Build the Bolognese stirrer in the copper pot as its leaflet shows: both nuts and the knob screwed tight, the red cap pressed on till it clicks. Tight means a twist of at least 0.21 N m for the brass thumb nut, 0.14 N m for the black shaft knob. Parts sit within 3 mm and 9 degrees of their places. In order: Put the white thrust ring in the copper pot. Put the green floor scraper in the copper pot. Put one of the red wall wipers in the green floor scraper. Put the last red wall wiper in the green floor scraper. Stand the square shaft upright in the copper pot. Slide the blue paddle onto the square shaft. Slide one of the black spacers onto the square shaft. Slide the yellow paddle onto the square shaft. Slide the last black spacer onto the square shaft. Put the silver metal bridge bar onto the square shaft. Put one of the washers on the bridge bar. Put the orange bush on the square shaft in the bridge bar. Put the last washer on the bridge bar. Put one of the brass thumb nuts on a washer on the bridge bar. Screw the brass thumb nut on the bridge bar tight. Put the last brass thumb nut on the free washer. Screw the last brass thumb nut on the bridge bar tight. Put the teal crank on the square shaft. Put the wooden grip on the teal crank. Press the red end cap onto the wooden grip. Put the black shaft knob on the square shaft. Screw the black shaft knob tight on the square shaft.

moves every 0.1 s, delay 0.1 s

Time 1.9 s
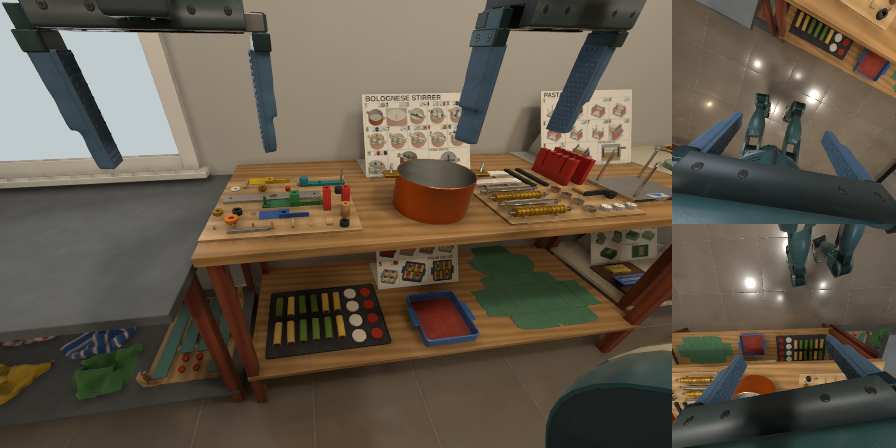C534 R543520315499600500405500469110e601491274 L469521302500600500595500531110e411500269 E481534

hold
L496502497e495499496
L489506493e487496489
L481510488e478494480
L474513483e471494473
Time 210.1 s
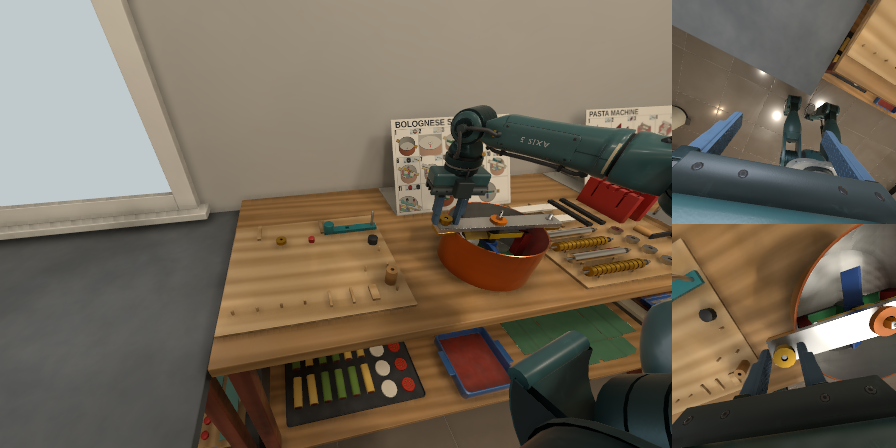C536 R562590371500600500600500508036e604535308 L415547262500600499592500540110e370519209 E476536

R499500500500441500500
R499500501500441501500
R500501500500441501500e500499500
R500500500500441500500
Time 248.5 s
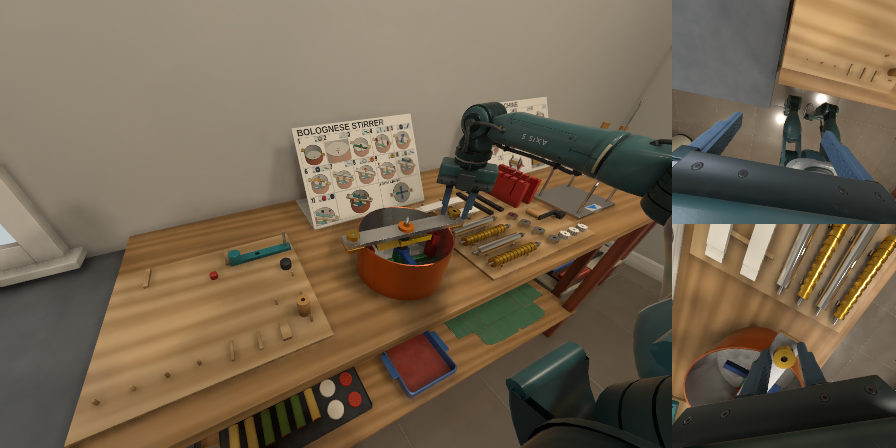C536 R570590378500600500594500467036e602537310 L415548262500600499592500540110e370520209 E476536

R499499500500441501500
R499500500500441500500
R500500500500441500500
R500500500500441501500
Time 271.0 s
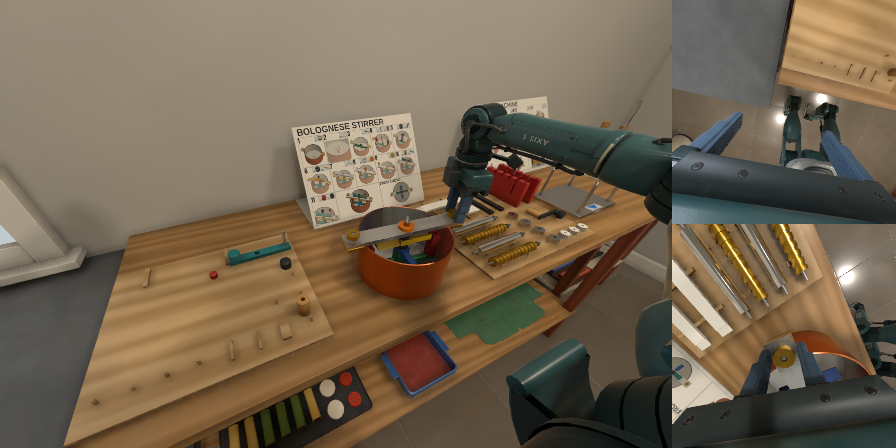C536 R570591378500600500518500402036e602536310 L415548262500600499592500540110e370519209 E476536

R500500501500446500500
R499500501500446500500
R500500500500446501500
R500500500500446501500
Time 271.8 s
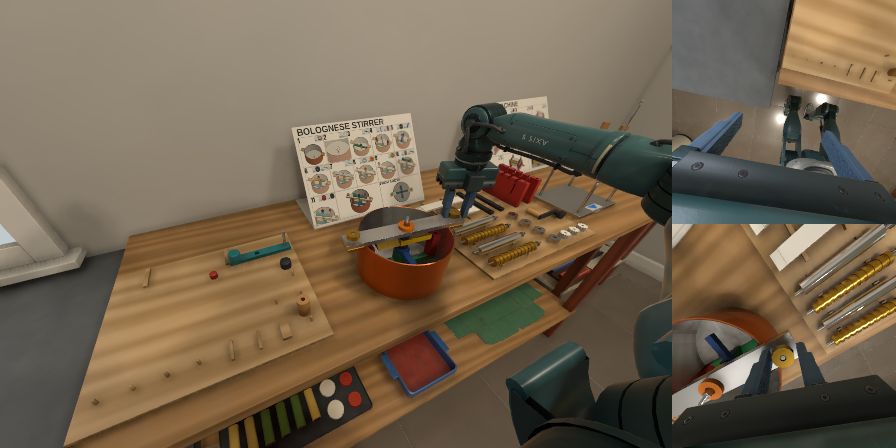C536 R570591378500600500600500506030e602537310 L415547262500600499592500540110e370519209 E476536

hold
hold
hold
R501500500500509500500e501496498
R501500500500524500500
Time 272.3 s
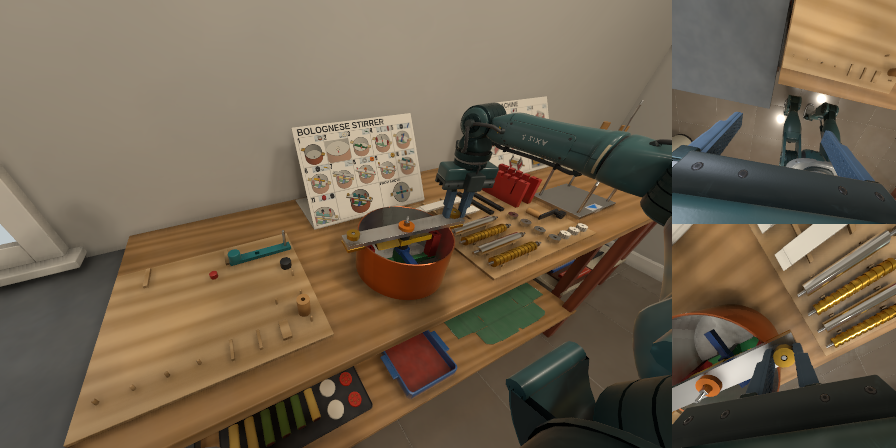C536 R570591378500600500600500507026e602537310 L415548262500600499592500540110e370519209 E476536

R501501500500536500500
R501501500500540499500
R502501500500535499500
R501501500500527499500
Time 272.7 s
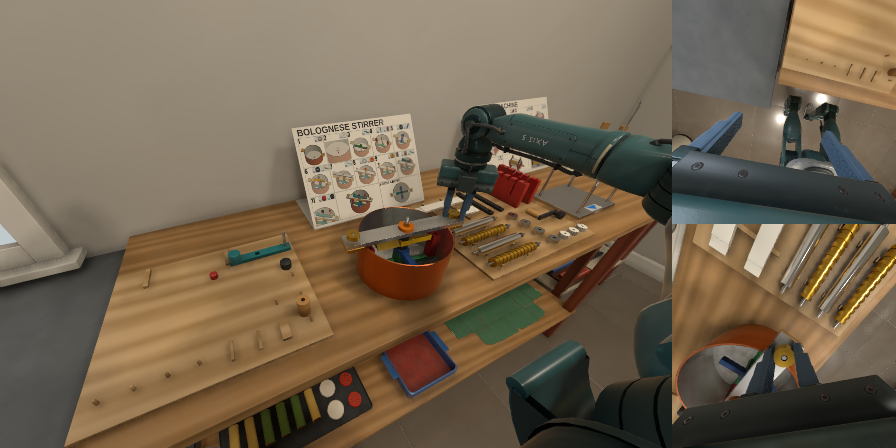C536 R570591378499600500591501458026e602536310 L415548262500600499592500540110e370520209 E476536

R501501500500521499500
R501501500500519499500
R501500500500519499500
R501500500500520499500
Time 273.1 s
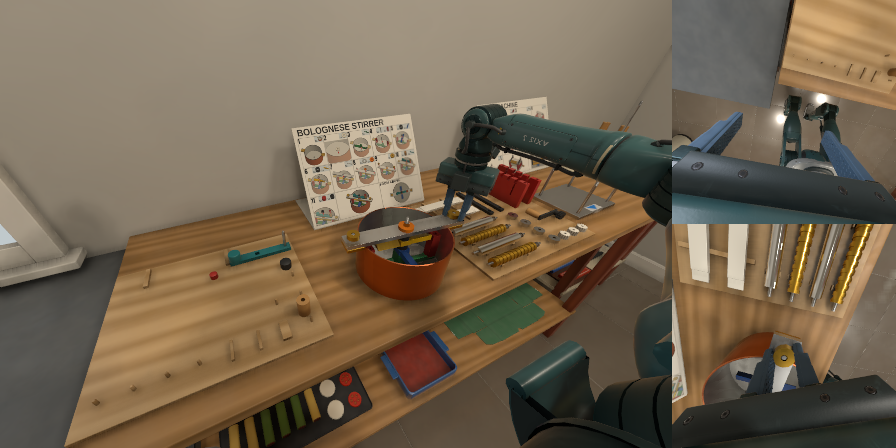C536 R570591378499600500574501432026e602537310 L415548262500600499592500540110e370520209 E476536

R501500500500520499500
R501500500500519499500
R501500500500517499500
R501500500500512499500
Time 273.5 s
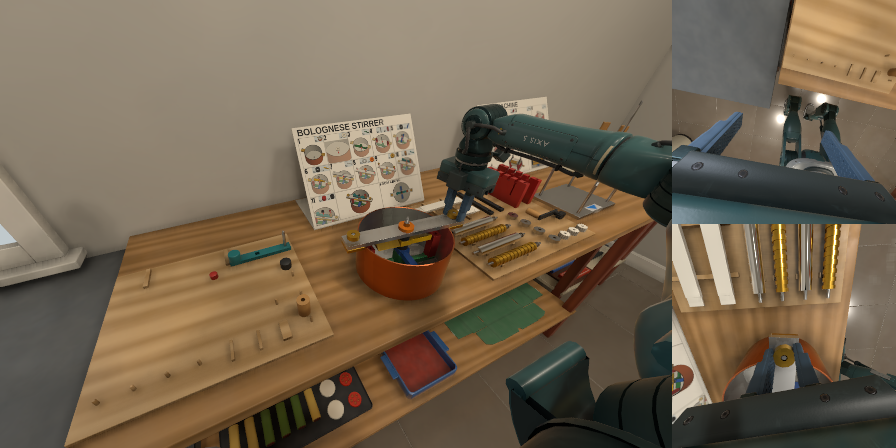C536 R570591378499600500553501415026e603537310 L415548262500600499592500540110e370520209 E476536

R500500500500498500500
hold
hold
hold
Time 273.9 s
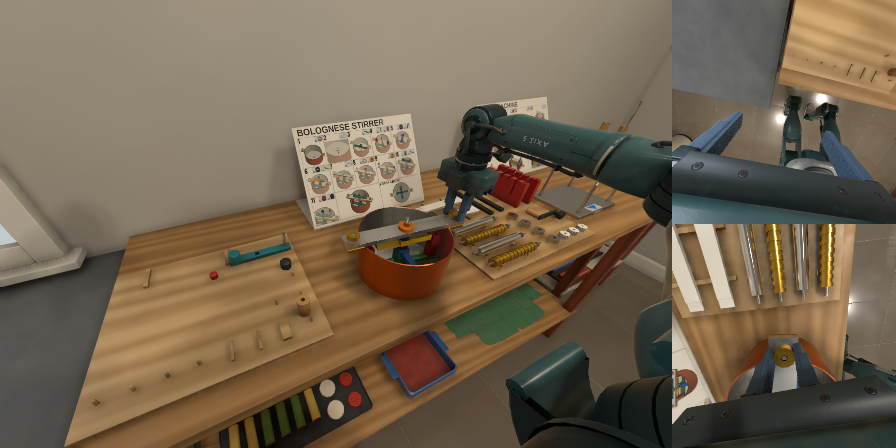C536 R570591378500600500551501414026e603537310 L415548262500600499592500540110e370520209 E476536

hold
R500500500500505500500
R500500500500511500500
R500500500500510500500
hold
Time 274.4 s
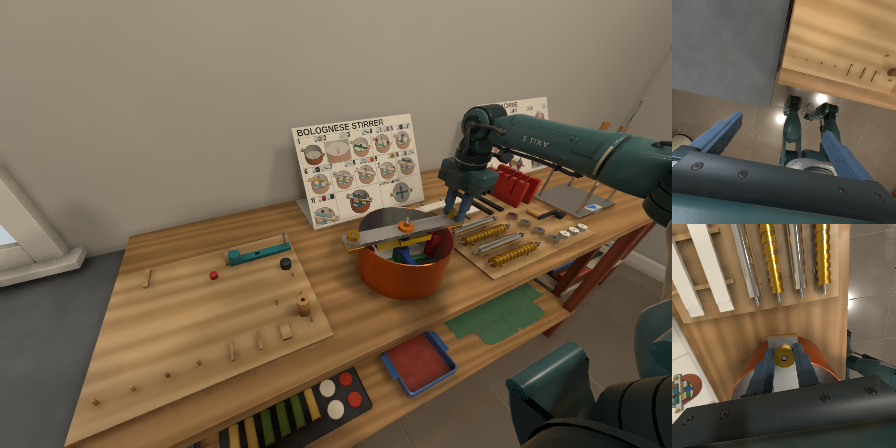C536 R570591378500600500544501410026e603537310 L415548262500600499592500540110e370520209 E476536

hold
R500500500500502500514
R500500500500502500510
hold
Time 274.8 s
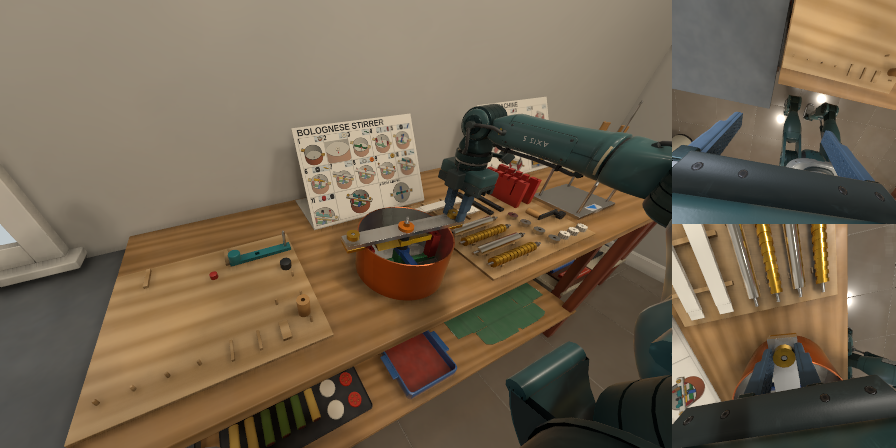C536 R570591378500600500543501410033e603537310 L415548262500600499592500540110e370520209 E476536

hold
hold
hold
R500492500
R498483500
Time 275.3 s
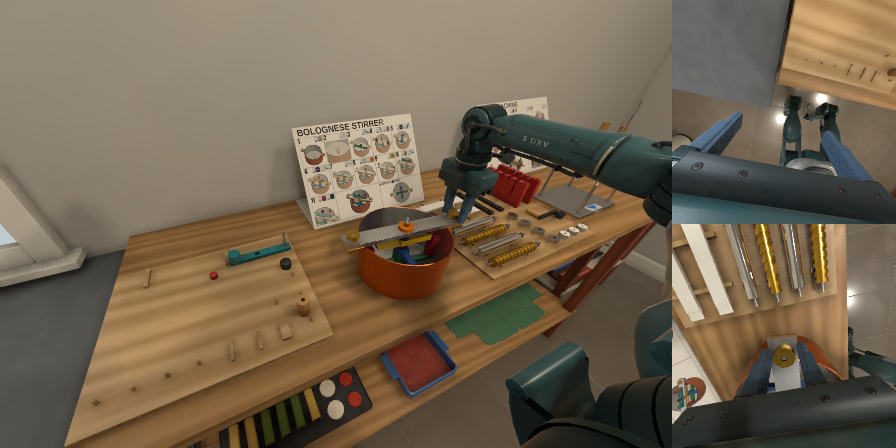C536 R570591378500600500542500409036e603537310 L415548262500600499592500540110e370520209 E476536

R489477500
R479476501
R470481501
R466487502
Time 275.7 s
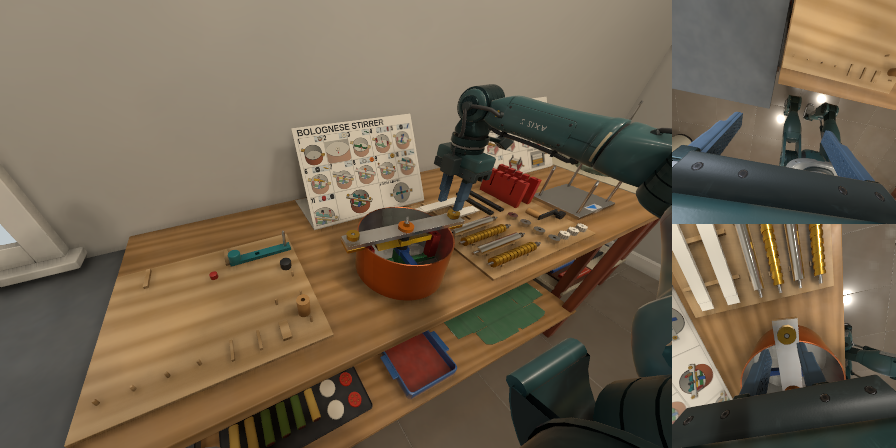C536 R564582378500600501542501409036e601535311 L415548262500600499592500540110e370520209 E476536

R468494502
R473498502
R480501501
R486503500
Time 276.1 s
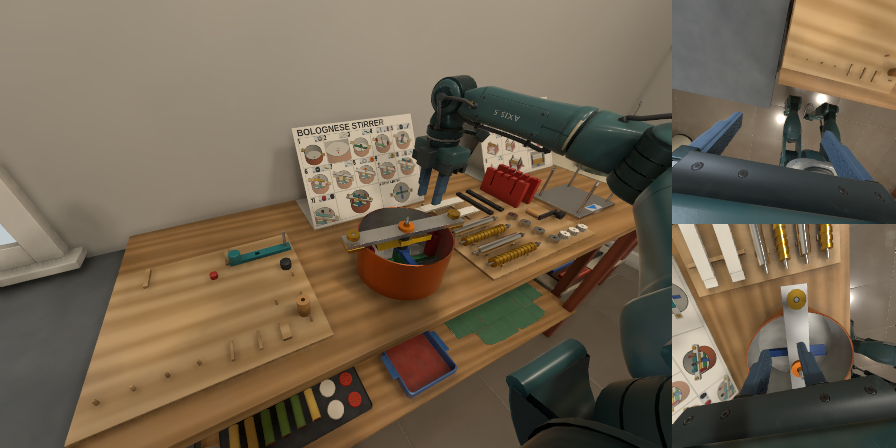C536 R551579379500600500542500409036e594532316 L415548262500600499592500540110e370520209 E476536

R493504500
hold
hold
hold
B500500505
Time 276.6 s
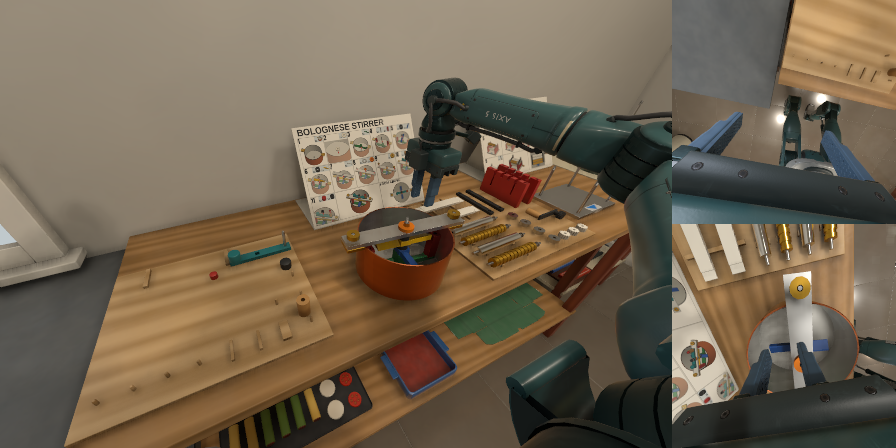C536 R549581379499600500542501409036e592532318 L415548262500600499592500540110e370520209 E476536

B500500518
B500500536
B500500552
B500499560
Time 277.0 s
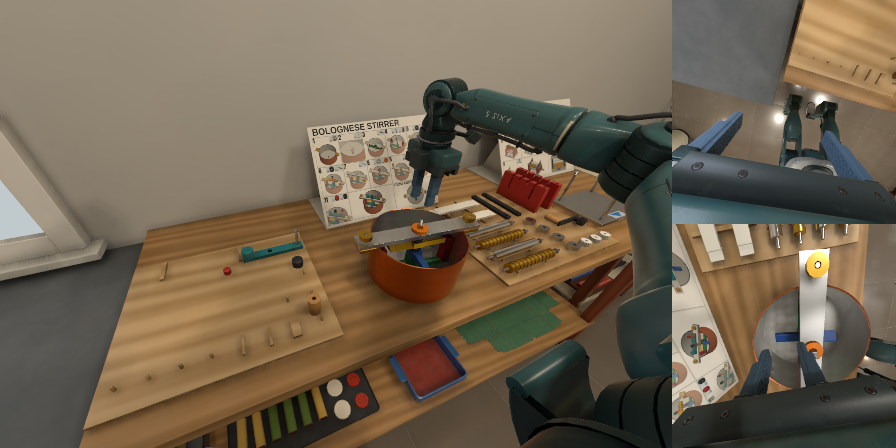C536 R549581379499600500542501409036e594533316 L415548262500600499592500540110e369520211 E476536

B500499559
B500499551
B500500536
B500500517
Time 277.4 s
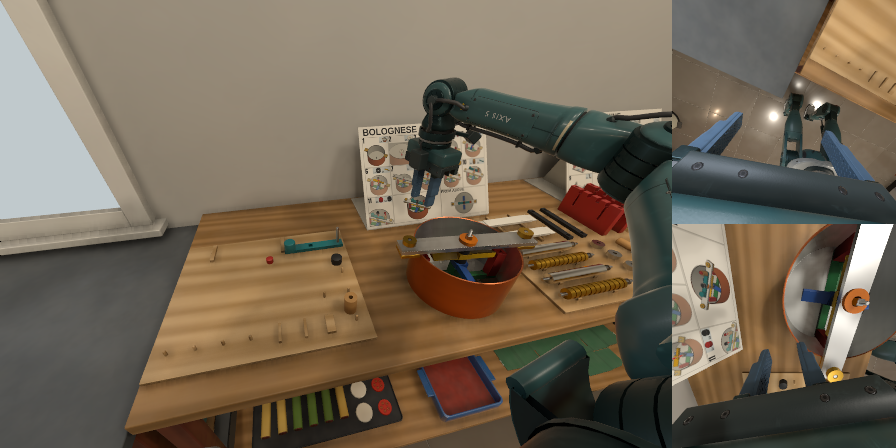C536 R549580379500600500542500409036e594532316 L415548262500600499592500540110e370520210 E476536

hold
hold
hold
hold
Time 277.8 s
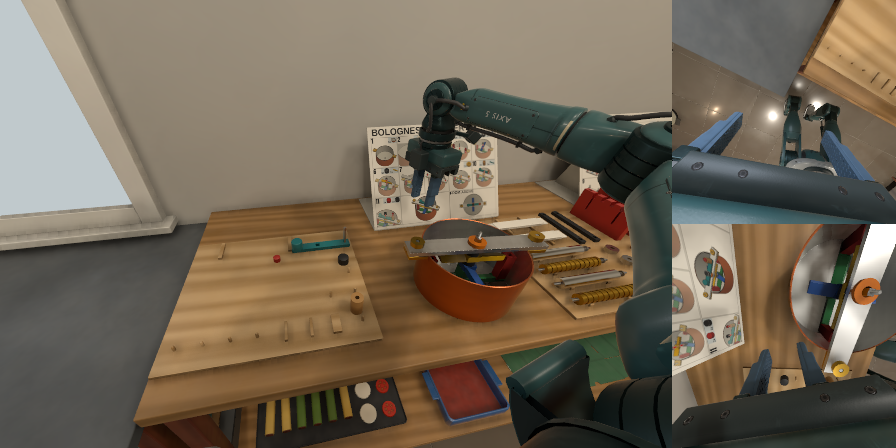C536 R549581379499600500542501409036e592532318 L415548262500600499592500540110e370520208 E476536

R492502500
R483505501500501500500
R472507502500502500500
R464509503500504500505
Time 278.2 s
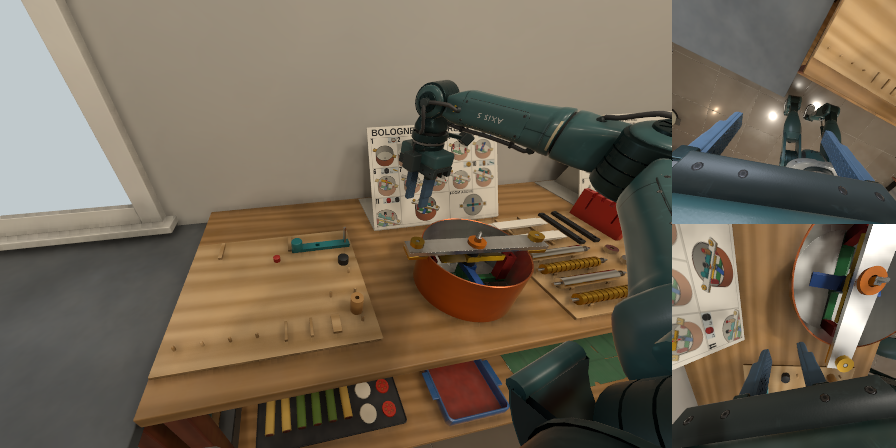C536 R544582379499600500541500409036e591533319 L415548262500600499592500540110e370520209 E476536

R455512503500506500500
R449514503500507499500
R445515503500508499497
R444515503501508500500
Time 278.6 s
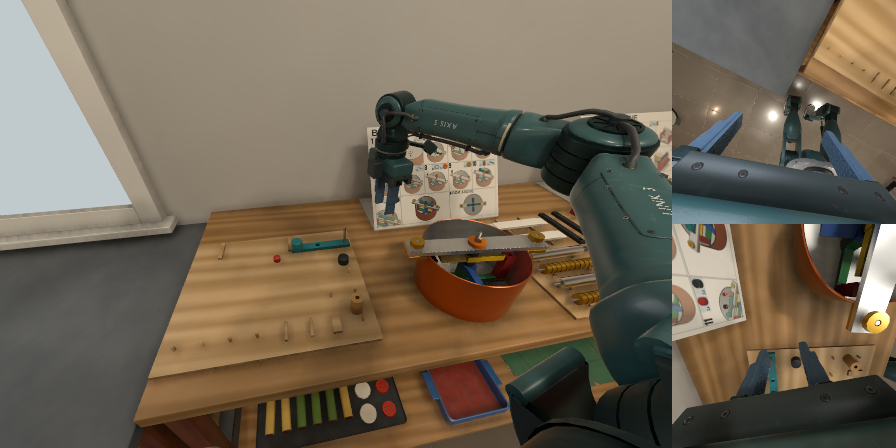C536 R524587380500600500533500406041e579533325 L415548262500600499592500540110e370520209 E476536

R445516503501508500500
R448516503500508500500
R453514503500506500500
R459513503501505501500
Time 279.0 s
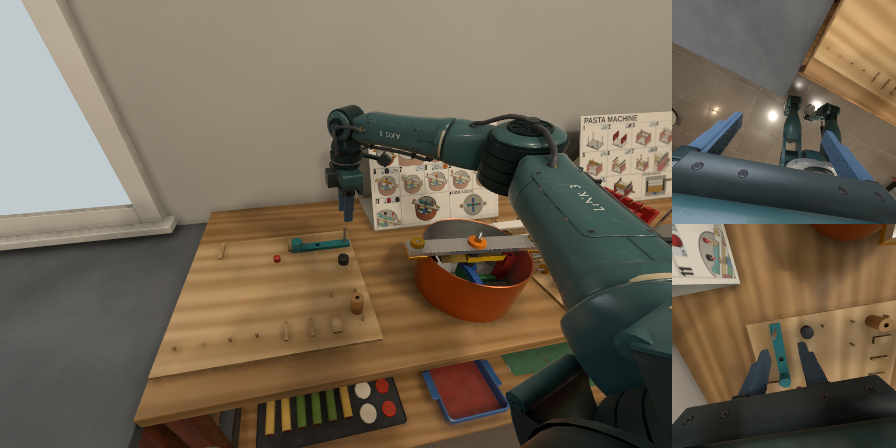C536 R502594382500600500521499402038e560535331 L415548262500600499592500540110e370520209 E476536

R466511502501504501500
R473510502
R480508502500501500500
R487507501
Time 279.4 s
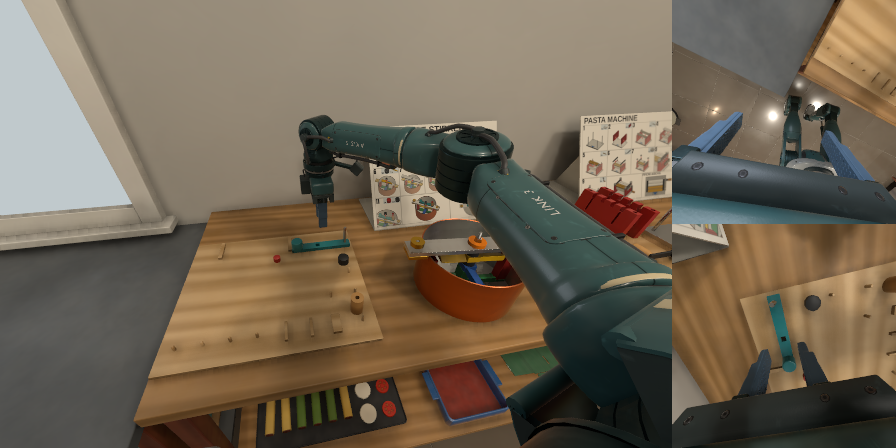C536 R488598383500600500517500401038e545538332 L415548262500600499592500540110e370520209 E476536

R494504500
hold
R500500500
hold
R500501500
R500508500
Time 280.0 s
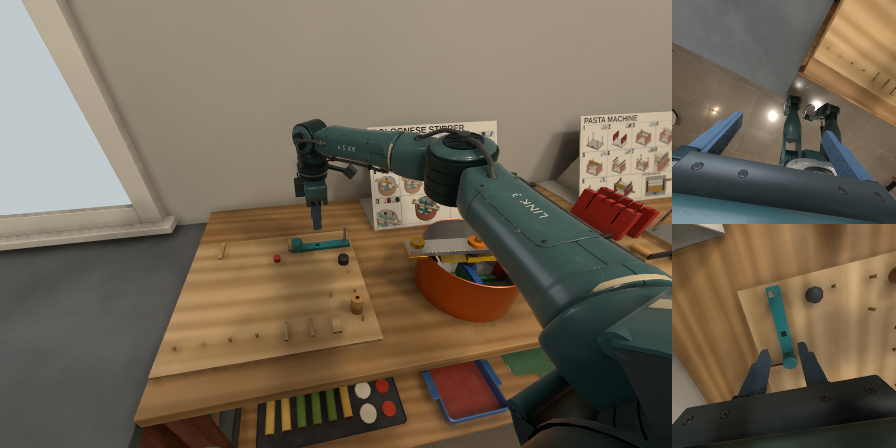C536 R486600383500600500517500401038e541540332 L415548262500600499592500540110e370520209 E476536

R500517501
R500527501
R500532501
R500533500
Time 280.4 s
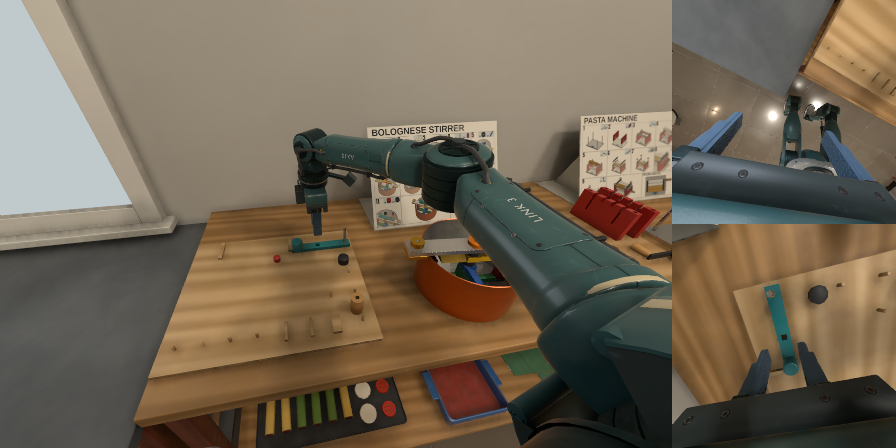C536 R486606383500600500517500401038e540543332 L415548262500600499592500540110e370520209 E476536

R500529500
R500522500
R500515500
hold
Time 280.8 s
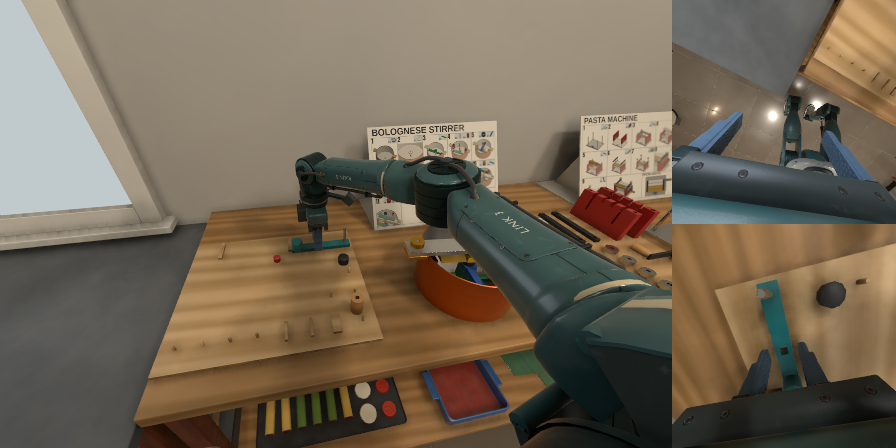C536 R486619383500600500517500401038e539549331 L415548262500600499592500540110e370520209 E476536

R500502500
hold
R500500500500501500475
hold
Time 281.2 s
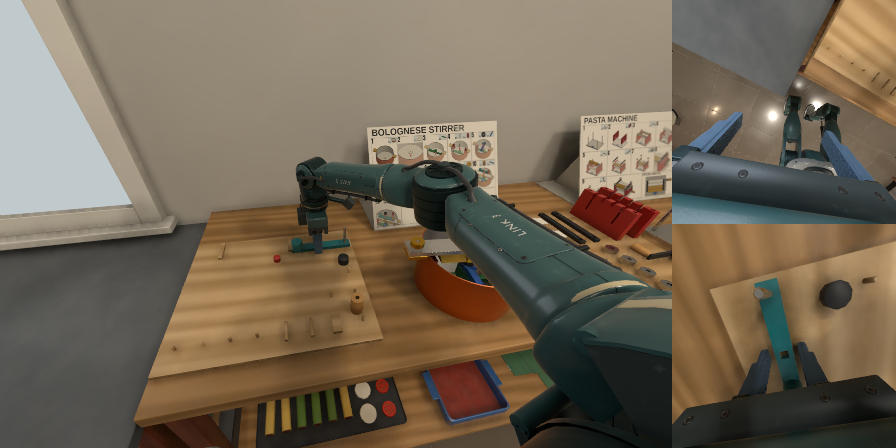C536 R486620383500600500517500401038e539550331 L415548262500600499592500540110e370520209 E476536

R500500500500500500500
hold
hold
hold
hold
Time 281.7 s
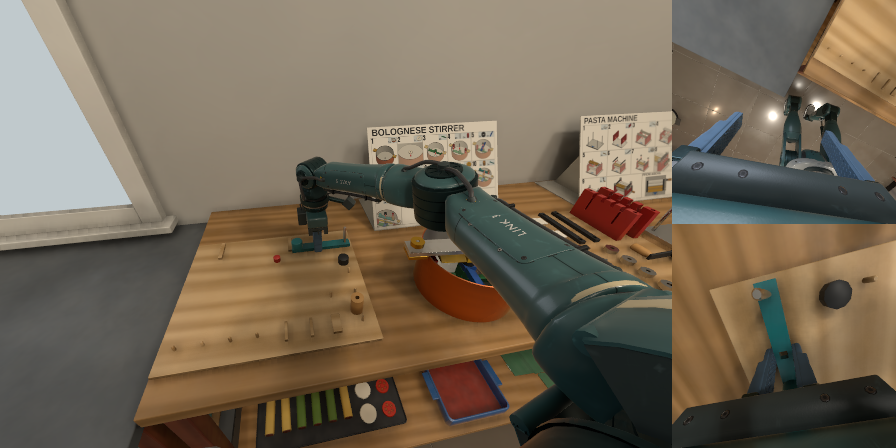C536 R486620383500600500516500401023e539550331 L415548262500600499592500540110e370520209 E476536

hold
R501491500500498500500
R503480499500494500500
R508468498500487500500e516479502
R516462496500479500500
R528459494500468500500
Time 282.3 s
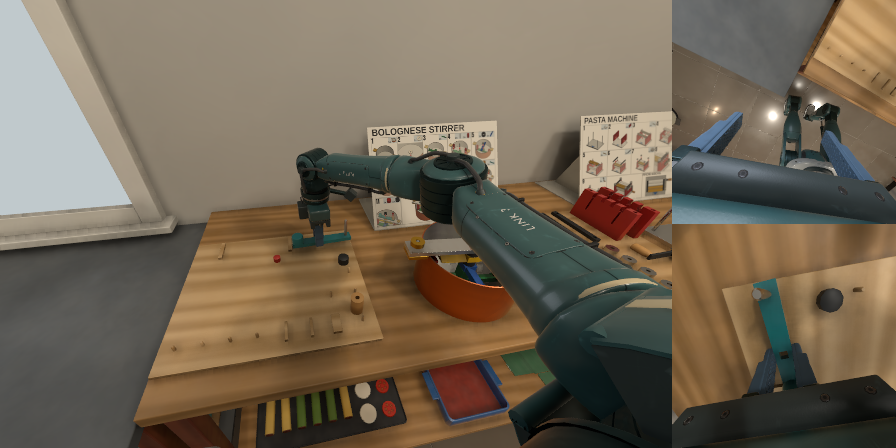C537 R487613382500600500526500403023e542546332 L415548262500600499592500540110e370520209 E476536

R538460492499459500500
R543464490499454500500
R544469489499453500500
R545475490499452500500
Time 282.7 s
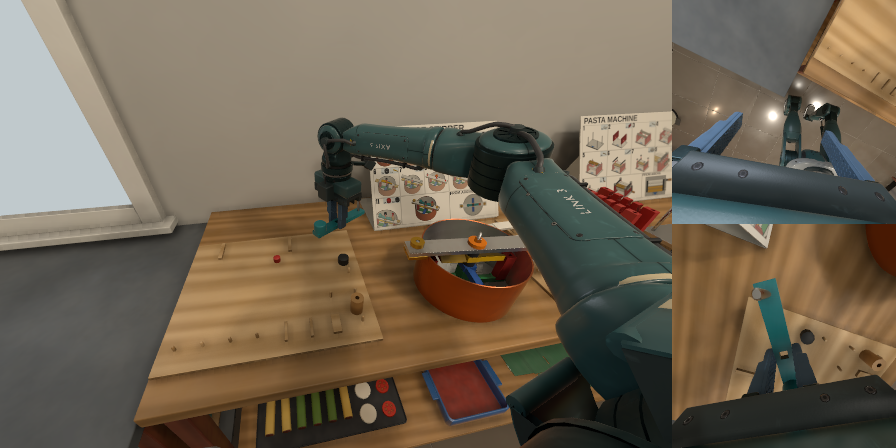C536 R501597379500600501573501431023e559537331 L415548262500600499592500540110e370520208 E476536

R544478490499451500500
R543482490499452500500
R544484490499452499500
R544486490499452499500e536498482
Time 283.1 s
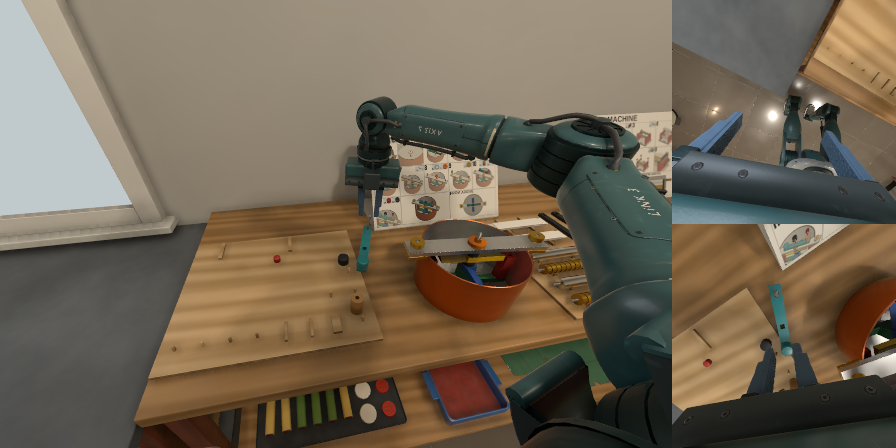C536 R520587375500600501600501494024e578534326 L415548262500600499592500540110e370520209 E476536

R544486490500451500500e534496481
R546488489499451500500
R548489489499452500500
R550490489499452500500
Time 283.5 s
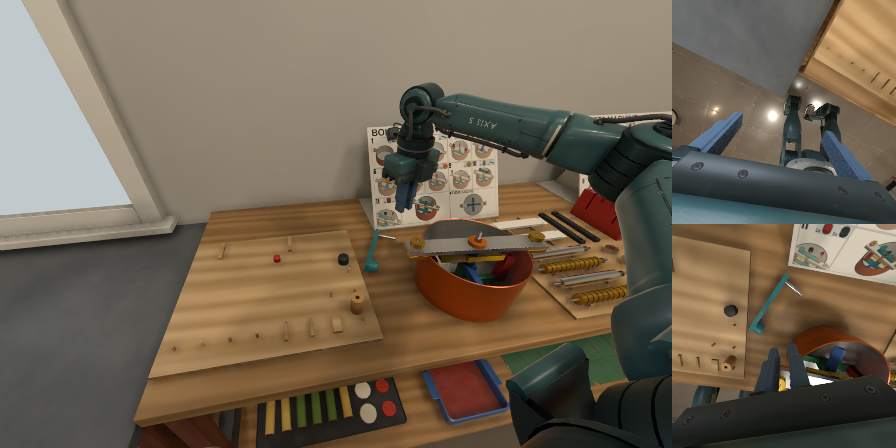C536 R539581371500600501580499560013e592533318 L415548262500600499592500540110e370520209 E476536

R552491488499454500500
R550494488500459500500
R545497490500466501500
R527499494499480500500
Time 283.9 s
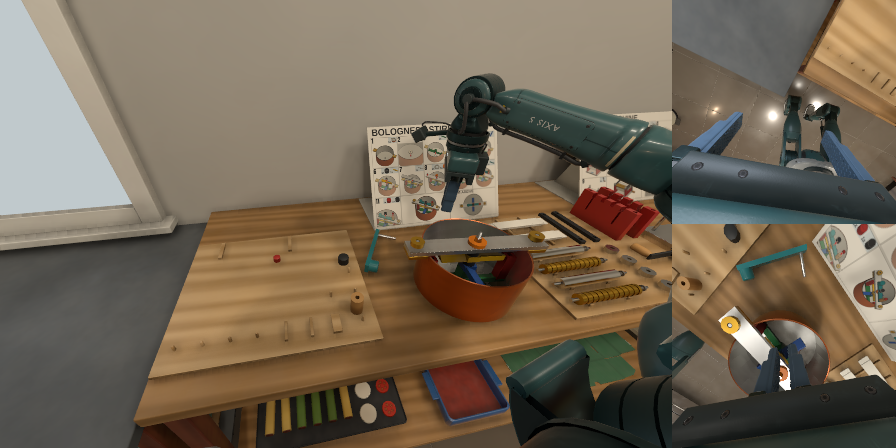C536 R560577366500600501527499596013e605537307 L415548262500600499592500540110e370520209 E476536

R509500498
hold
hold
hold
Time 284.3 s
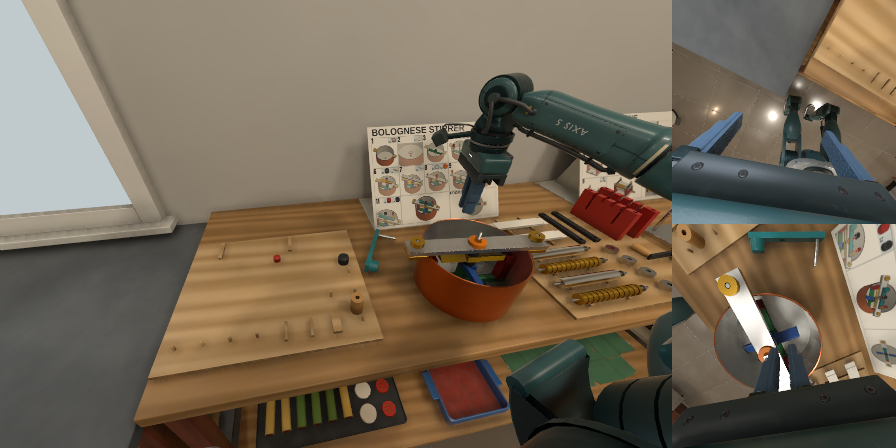C536 R567577364500600500510500600013e609538303 L415548262500600499592500540110e370520209 E476536

R492504502500497500500
R482508505500492500500
R471514508500483500500
R464518510500474500515
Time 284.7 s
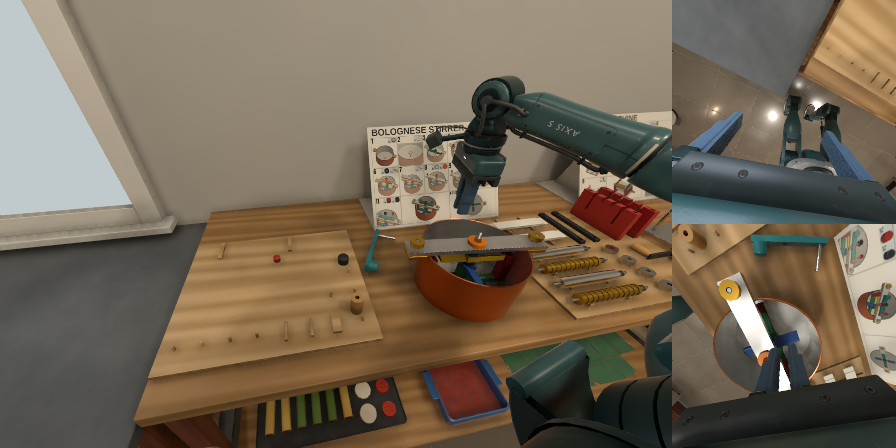C536 R564579365500600500504500600013e607538305 L415548262500600499592500540110e370520209 E476536

R458522511500464500500
R455524512500457500500
R454526512500454500500
R455526512500454501500e469501522
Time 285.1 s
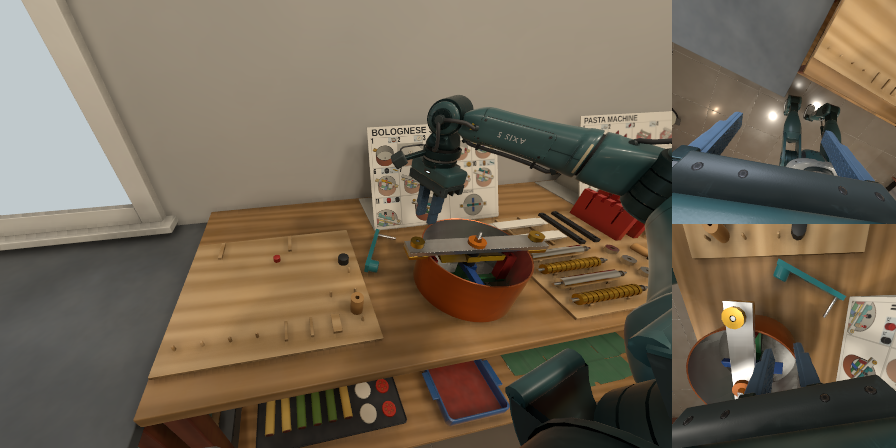C536 R547587370500600500457500590028e598538314 L415548262500600499592500540110e370519209 E476536

R459526511500458501500
R463525510501464500500
R470525508501472500500
R477523506500480500500
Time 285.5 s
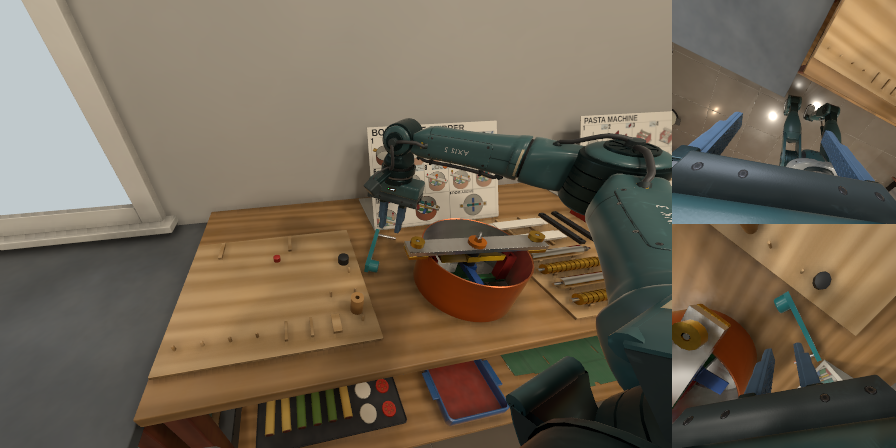C536 R529599374500600500413500549028e584540323 L415548262500600499592500540110e370519209 E476536

R486519504500488501500
R492514502500494501500
R497508501
hold
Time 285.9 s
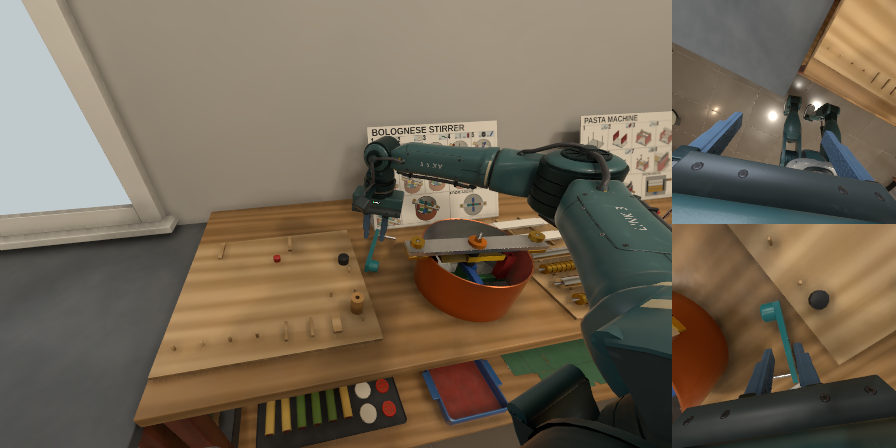C536 R522607376500600500405500530028e578543326 L415548262500600499592500540110e370519209 E476536

hold
hold
R501506501501500500503
R502513503
R502519502500501499495
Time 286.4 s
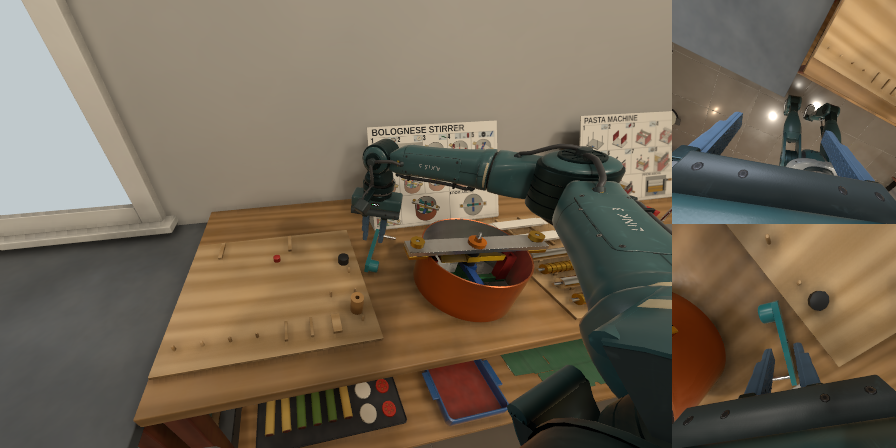C536 R522608376500600500405499530031e578544326 L415548262500600499592500540110e370519209 E476536

R501519501
R500517500
R500512500
hold
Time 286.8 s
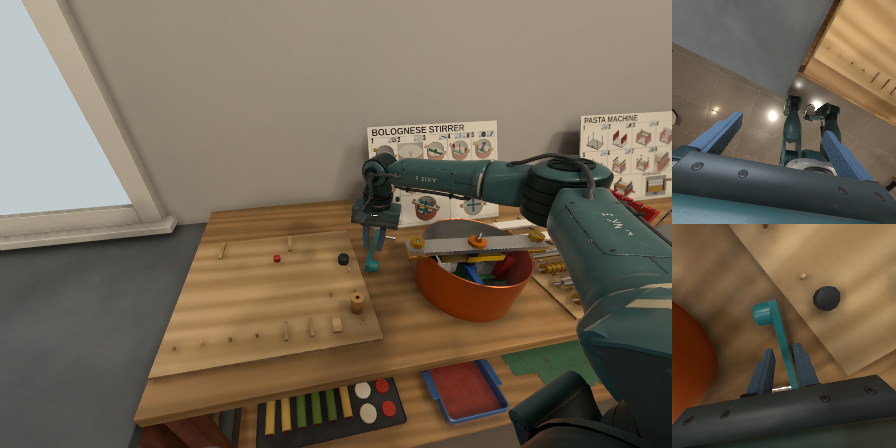C536 R523616377500600500405500531026e577547327 L415548262500600499592500540110e370520209 E476536

R500502500
hold
R500500500500500500474
hold
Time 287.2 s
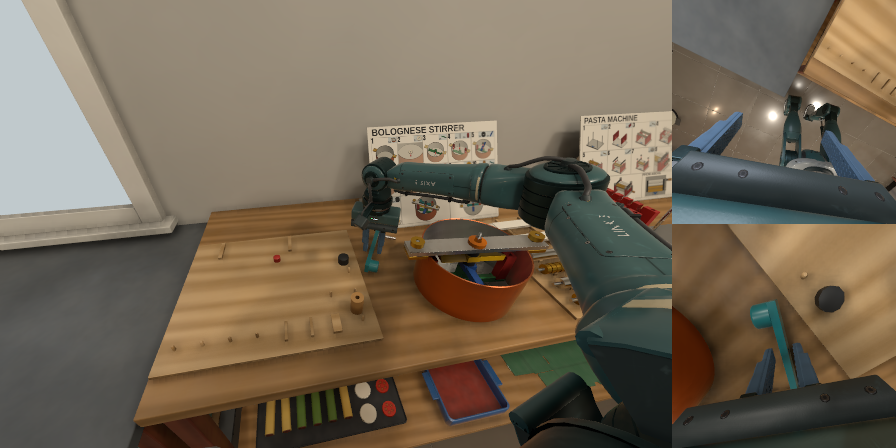C536 R523618377500600500405500531026e577547327 L415548262500600499592500540110e370520209 E476536

hold
hold
hold
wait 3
R500490500
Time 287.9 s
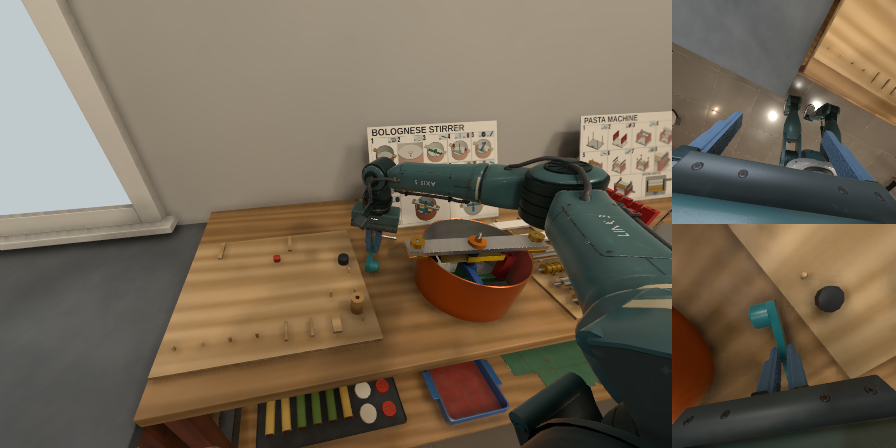C536 R523618377500600500405500531010e577547327 L415548262500600499592500540110e370520209 E476536

R498480500500501500500
R492472497499507498500
R484471493498515495500
R474477489496524493500
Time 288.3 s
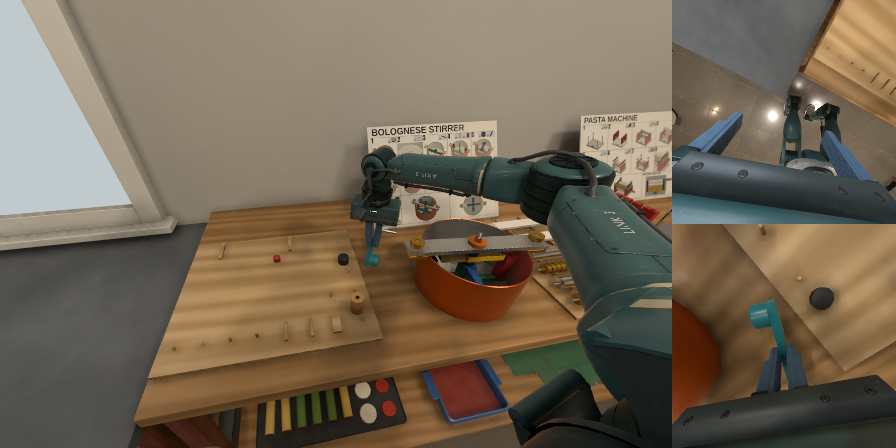C536 R521611376501600500406501534010e576545327 L415548262500600499592500540110e370520209 E476536

R469486487495531491500
R468493486493534490500
R470496486492534491500
R471498486491534493500e464500504 Le500500500
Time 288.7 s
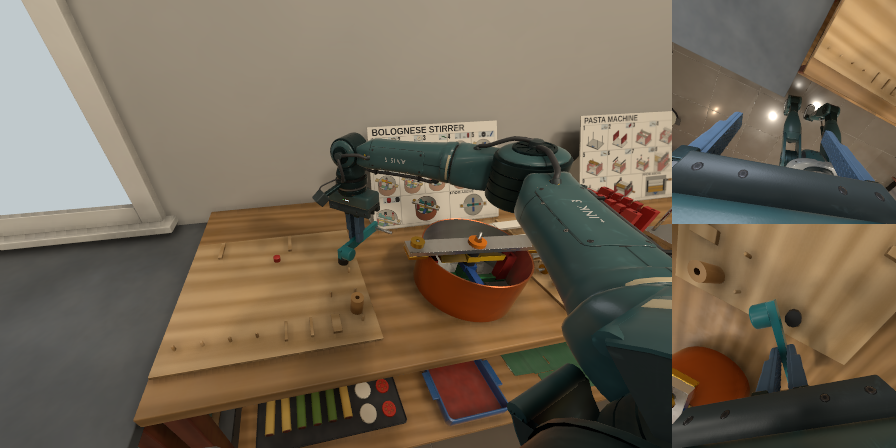C536 R509604371511599489429516568010e562542331 L415548262500600499592500540110e370519209 E476536

R472499486491534494500
R472499487490534495500
R472500487489534497500
R472500488489534499500
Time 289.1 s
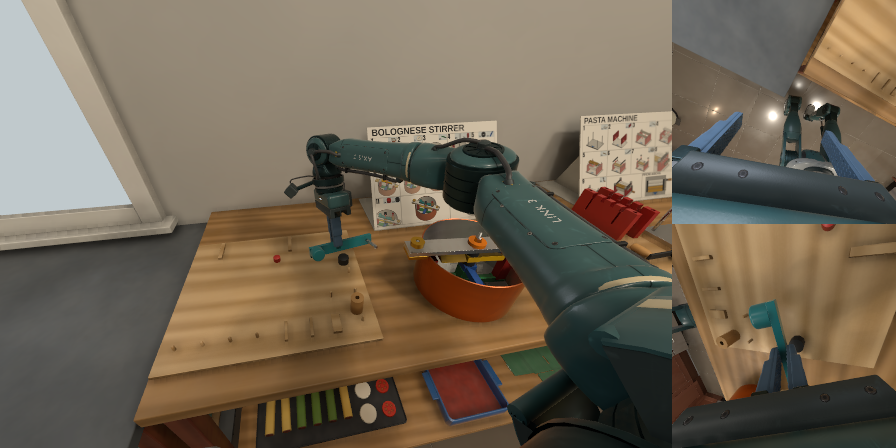C536 R497604366510595469472532590010e548543332 L415548262500600499592500540110e370520209 E476536

R472500488489535500500
R472501489489535501500
R471501490489534503500
R470501491489534504500
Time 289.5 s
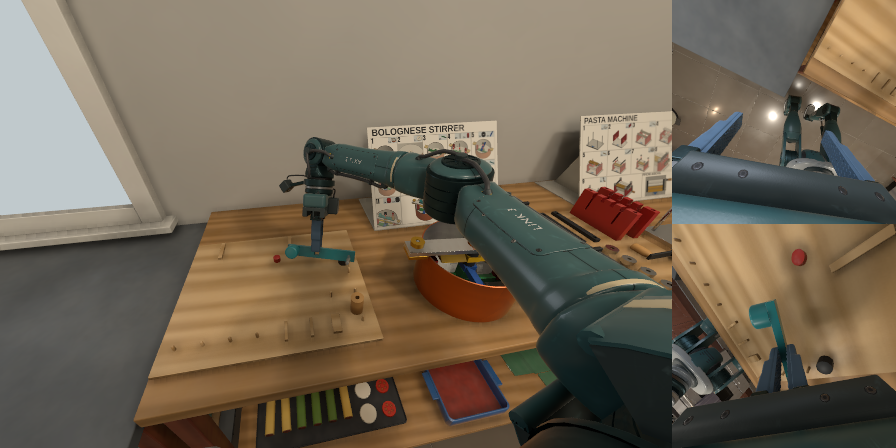C536 R485604360490588453518548586010e542548332 L415548262500600499592500540110e370520209 E476536

R470501491489534506500
R470502492490535507500
R470503493491535508500
R469503493493534509500
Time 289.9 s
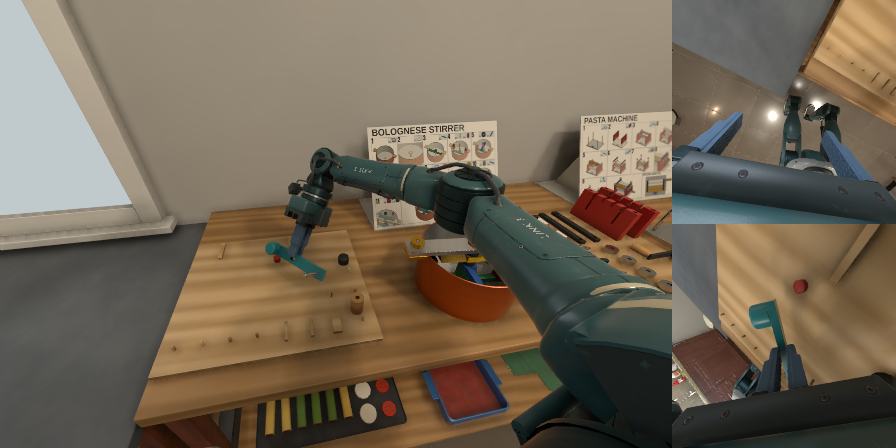C536 R473605357460578453551562559010e549553332 L415548262500600499592500540110e370520209 E476536

R468503494494534510500e529509496
R467504495495535511500e525507496
R467506496497535511500
R468507496499532511500
